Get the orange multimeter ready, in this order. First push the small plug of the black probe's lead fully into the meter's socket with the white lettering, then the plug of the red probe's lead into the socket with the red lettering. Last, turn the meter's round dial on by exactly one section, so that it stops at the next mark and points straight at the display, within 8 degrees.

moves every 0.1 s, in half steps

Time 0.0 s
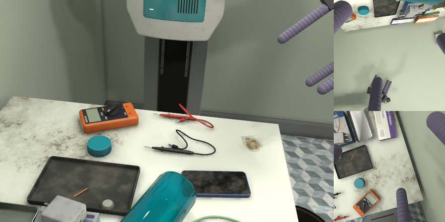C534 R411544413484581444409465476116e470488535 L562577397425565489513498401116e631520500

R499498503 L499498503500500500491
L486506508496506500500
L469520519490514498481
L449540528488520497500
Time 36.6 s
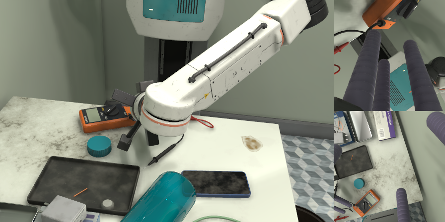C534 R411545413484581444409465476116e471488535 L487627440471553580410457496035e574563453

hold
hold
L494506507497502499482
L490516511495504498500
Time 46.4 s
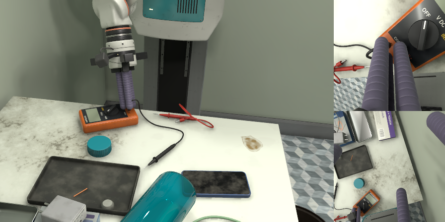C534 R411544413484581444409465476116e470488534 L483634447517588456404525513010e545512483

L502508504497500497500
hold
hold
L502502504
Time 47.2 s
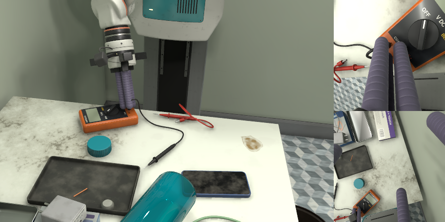C534 R410545413484581444409466476116e470488534 L483634448518587455404526513010e544512484

L503500503
L503500501
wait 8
L504498500
hold
hold
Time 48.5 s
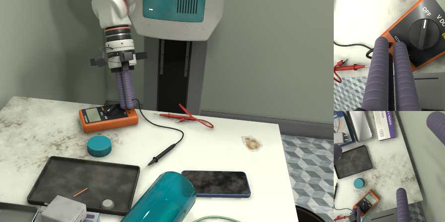C534 R410545413484581444409466476116e470488534 L484634448518587455404526513010e544512484

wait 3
L503500501
hold
L504500500
hold
hold
L503496501
L503494501503500501500
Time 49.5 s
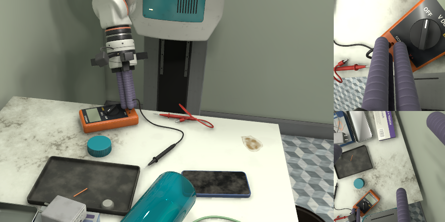C534 R410545413484581444409466476116e470488534 L484634448518587455404526513010e544512484

L501492502514500507500e539512471
L500492504526500512500e566524452
L502496504533500514500e575534448
L501498502533500514500
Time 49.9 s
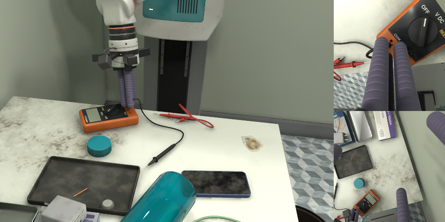C534 R411545413484581444409465476116e470488534 L484633448510596473403515517010e556515476

L503500501519498509500
L501502502
L499500503
hold
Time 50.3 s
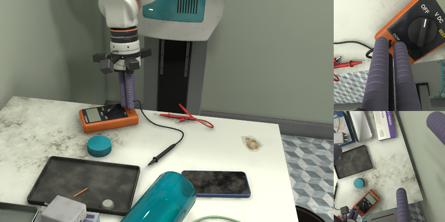C534 R410544413484581444409466476116e470488534 L484633448508597478402512517010e561518473

hold
hold
L502502499
L502502499
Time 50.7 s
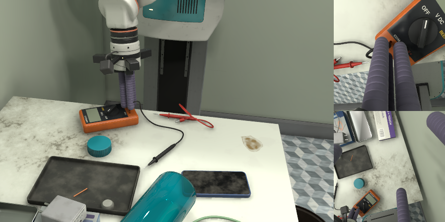C534 R411545413484581444409465476116e470488534 L484634448508597478402512517010e561519473

L502502499
L502502499
L502500499
L504500498
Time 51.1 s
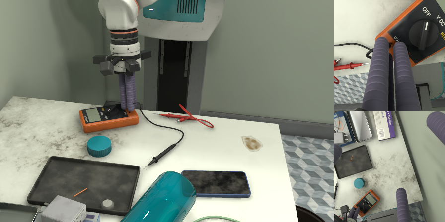C534 R410545413484581444409465476116e470488534 L484634447508597478402512517010e560519473

hold
L502500499
hold
hold
L503500501
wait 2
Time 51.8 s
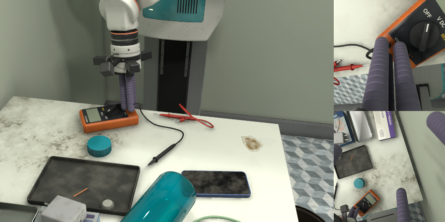C534 R410545413484581444409465476116e470488534 L484635447508597478402512517010e561519473

L501500502492500497500
L502500504486500493500
L502500504483502492500e466486518
L500502504484500494500
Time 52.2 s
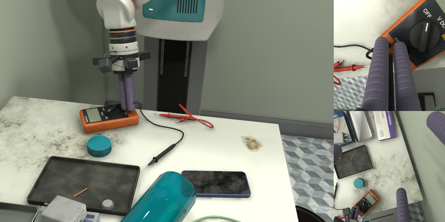C534 R410545413484581444409466476116e470488534 L484635447512594468403518515010e555516476

L502502504485500496500
L502502504485500496500
L502504504487500495500
L502504504489500494500
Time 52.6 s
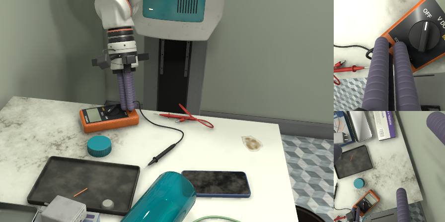C534 R410545413484581444409465476116e470488534 L484635447516589457404523513010e548513482

L502504504492500497500
L501504502495500498500e488506499
L501504502e497508493
Le500506496
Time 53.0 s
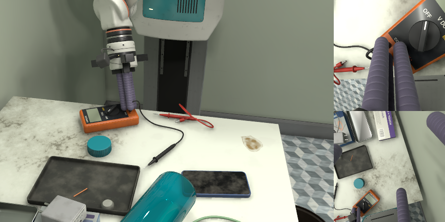C534 R410545413484581444409465476116e470488534 L484635447517587454404525512010e544512483

hold
hold
L501502502
L501502502501500502510
L501500502501500502504
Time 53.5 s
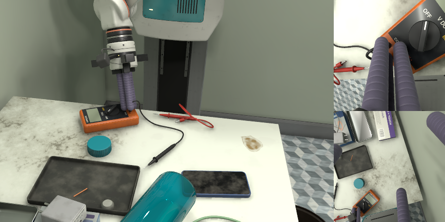C534 R410545413484581444409466476116e470488534 L484635447517587454404525512010e545512484

hold
hold
L502502504503500501500
L502500504511500504500
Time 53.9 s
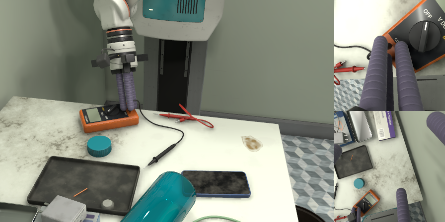C534 R410545413484581444409466476116e470488534 L484635447516588456404524512013e545512483

L502500504521500508500
L503498501529500511500
L503496501532500512500e569536449
L502498504529500511500
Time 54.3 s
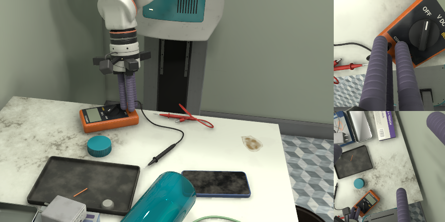C534 R411545413484581444409466476116e470488534 L484635448509597476402513516014e557517475

L500498504527500510500
L501498502516500506500
hold
hold
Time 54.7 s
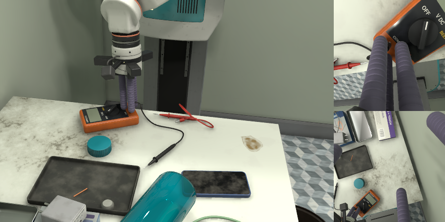C534 R411545413484581444409466476116e470488534 L484635448506599485402508517014e564521470

hold
hold
L502498504
L500496504500500500486
hold
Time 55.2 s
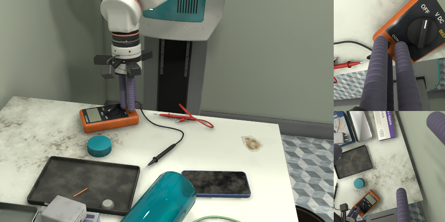C534 R411545413484581444409465476116e470488534 L484635448506599485402508517012e563521471

L501498502
hold
hold
L501500502495500498500
L502500504489500496500
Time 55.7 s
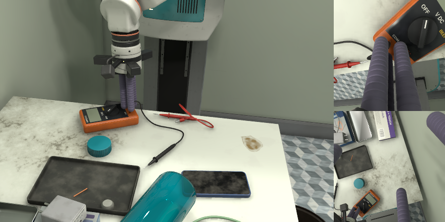C534 R411545413484581444409465476116e470488534 L484635448506598484402509517011e563521471

L502502504488502497500
L501504502488500497500e482494508
L501504502492500497500
L501504502
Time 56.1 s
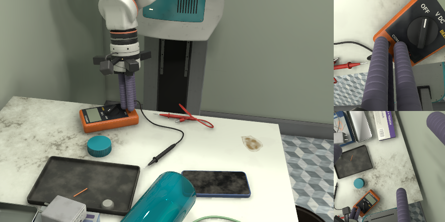C534 R411544413484581444409465476116e470488534 L484635448509596475402513517011e558518474

L501504502500500500500
L501504502
hold
L501502502500500500500
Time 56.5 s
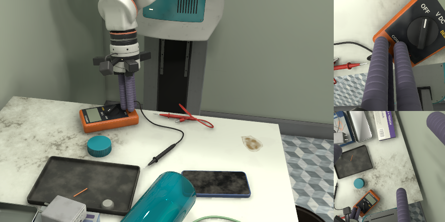C534 R411545413484581444409465476116e470488534 L484636448509596475402514517011e558518474

hold
hold
hold
L501498502501500502510
L501498502501500502504
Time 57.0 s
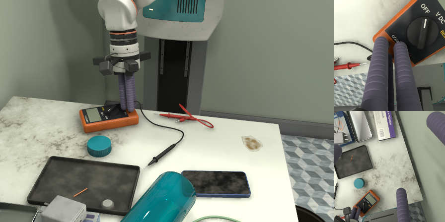C534 R410545413484581444409466476116e470488534 L484636448509596475402514517013e558518474

L501498502503500501500
L501496502513500505500
L501496502527500510500
L503496503533500514500
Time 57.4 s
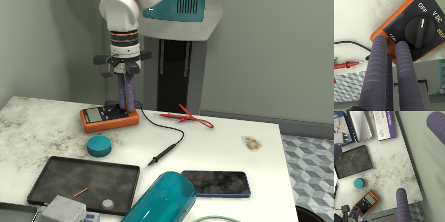C534 R410544413484581444409466476116e470488534 L483635449506599485402508518015e563521471

L502496504532500512500e553552462
L501496502520500506500
L501498502508500503500
hold
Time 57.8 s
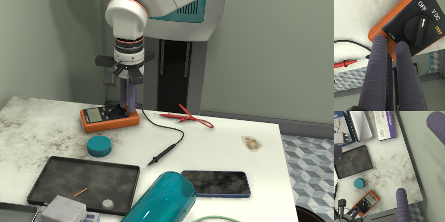C534 R411545413484581444409465476116e470488534 L484635449500600501402500518015e571528466

L502498504500500500485
L501498502
hold
hold
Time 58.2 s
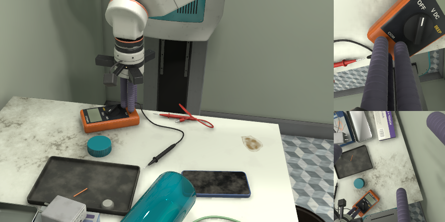C534 R411545413484581444409465476116e470488534 L484635449500600501402500518011e571528466

hold
L501500502497500499500
L501502502495500498500
L501504502
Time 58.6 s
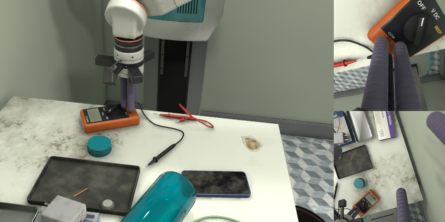C534 R411544413484581444409465476116e470488534 L484635449501600499402501518010e570527466

L501508502
L501512502
L501514502
L501516502
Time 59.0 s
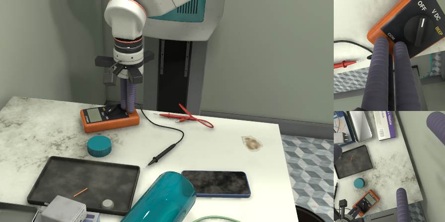C534 R411544413484581444409465476116e470488534 L484636449501600498402501518010e569527466

L503514501
L503512501
hold
hold
L503506501
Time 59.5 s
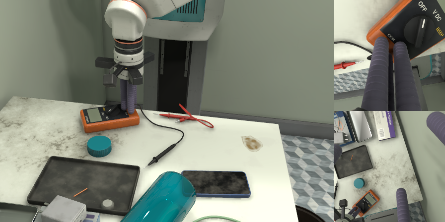C534 R411544413484581444409465476116e470488534 L484637449501600498402501518010e569528466

L501500502
L501498502
L501496502
hold
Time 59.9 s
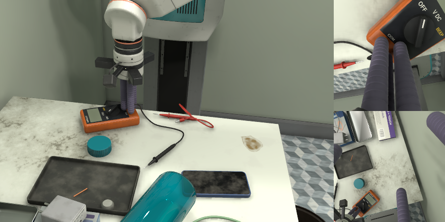C534 R411545413484581444409466476116e470488534 L484637449501600499402501518010e569527466

L503498501
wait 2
L501498502
hold
L501498502500500500510
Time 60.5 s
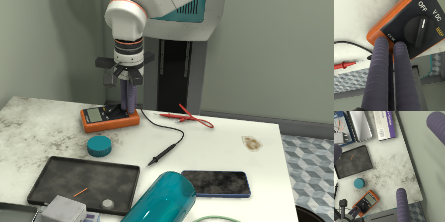C534 R411545413484581444409465476116e470488534 L484637449501600499402501518010e569527466

L501498502500500500504
hold
hold
hold
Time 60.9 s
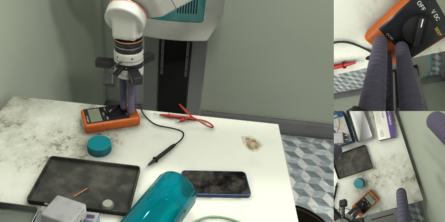C534 R411545413484581444409465476116e470488534 L484636449501600499402501518014e569527466

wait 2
L501490502
L501478502e507498501
L501466502e511492504
L501456502e510486508
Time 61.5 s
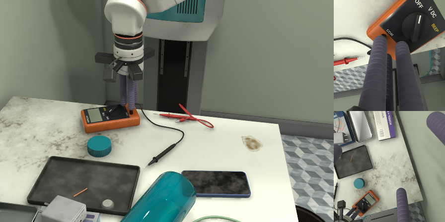C534 R411545413484581444409465476116e470488534 L484632449501600499402501518014e570526467

L503448501e509482511
L501446502500500500516e509482511
L501452502e507484510
L501464502e504488509
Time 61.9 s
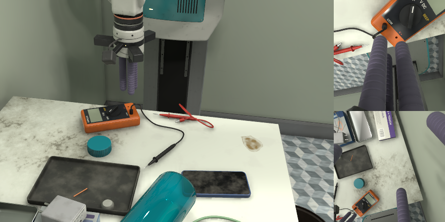C534 R411544413484581444409465476116e470488534 L484621449500600498402501518015e573521470

L501480502e502496504
Le499502498
hold
hold
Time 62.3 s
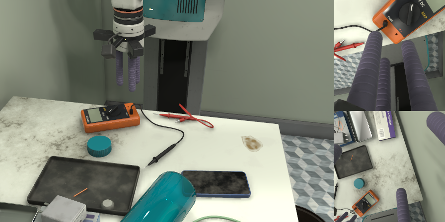C534 R411545413484581444409466476116e470488534 L484619449501600499402501518030e573520471

hold
hold
L516494506507480510503
L532488507514460520506
L554482508517452523500e600508507
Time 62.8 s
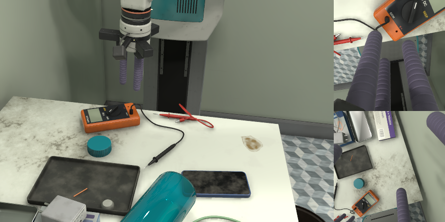C534 R410545413484581444409466476116e470488534 L487618450493600503400493503036e580520472

L570482509519452522503e617514515
L575486510519454522500e622518525
L575490510519454522504e621524533
L573502510519454522500e615532535
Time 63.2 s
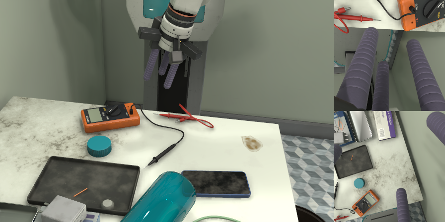C534 R411545413484581444409466476116e470488534 L503615451473596511409478466043e607523477

L566514509517454523503e608538538
L548534509519454522500e586546529
L527548505519454522503e561546518
L505548502518454520500e542540509
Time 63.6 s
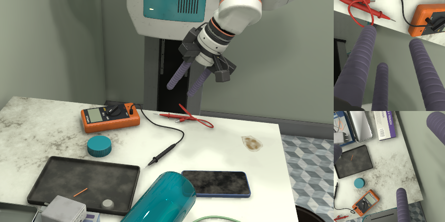C534 R411544413484581444409465476116e470488534 L513622453453588511432471433049e627532484

L492536502515458519500
L492520502508474514500
hold
L499498503500498500500
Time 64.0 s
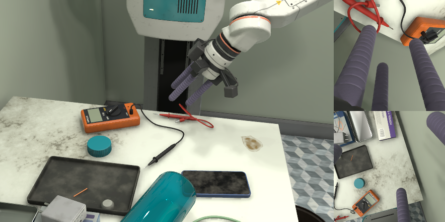C534 R411544413484581444409465476116e470488534 L513628453443582506450471419049e631536486

hold
hold
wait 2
L498498501
L496498502
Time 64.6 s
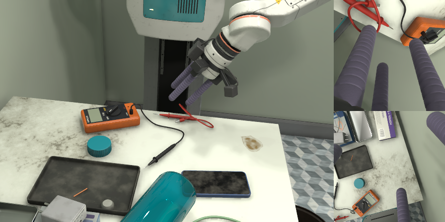C534 R411544413484581444409465476116e470488534 L512628453443582506450471418049e631536486

hold
hold
hold
L485506505500500500476
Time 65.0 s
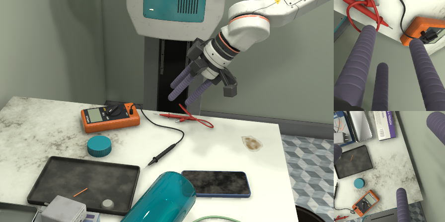C534 R411544413484581444409465476116e470488534 L512628453443582506450471418049e631536485

L468516508500500500471
L466524507
L474528505
L486528504e484512479
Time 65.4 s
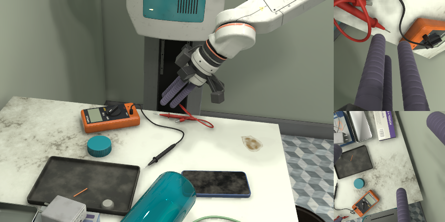C534 R411545413484581444409465476116e470488534 L505634454443582507450472418020e623534480

L497528503
L504526500
L507526501
L507520501
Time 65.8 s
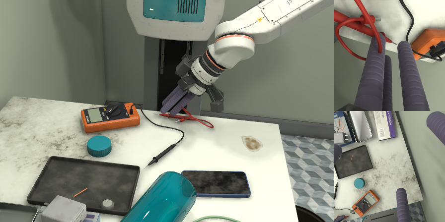C534 R411544413484581444409465476116e470488534 L506640454443582506450471418020e622537478

L507516501
L505512502
L503510503
hold
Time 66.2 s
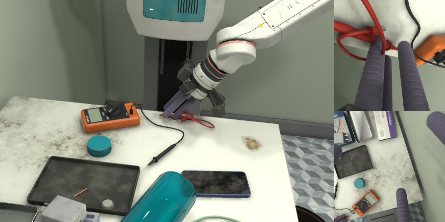C534 R411544413484581444409465476116e470488534 L507642454443582506450471418020e623538477

L501500502500500500494
L500502500
hold
L501502502
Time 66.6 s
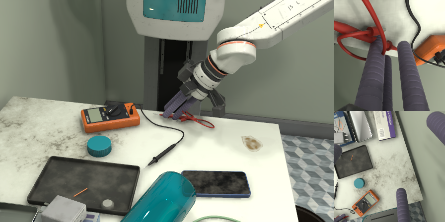C534 R411544413484581444409465476116e470488534 L508642454443582506450471418020e623538477

hold
L501502502499500498490
L503504501
hold
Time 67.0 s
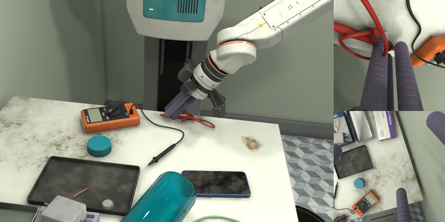C534 R411544413484581444409465476116e470488534 L508643454443582506450471418012e623538477

L501502502500500500496
hold
hold
hold
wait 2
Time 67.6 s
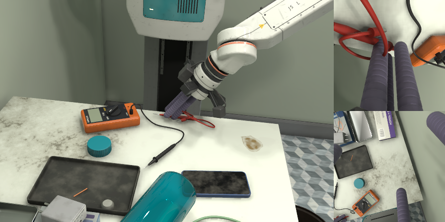C534 R411544413484581444409465476116e470488534 L508643454443582506450471418012e623539477

hold
L501494502
L501486502
L498476501e507500506
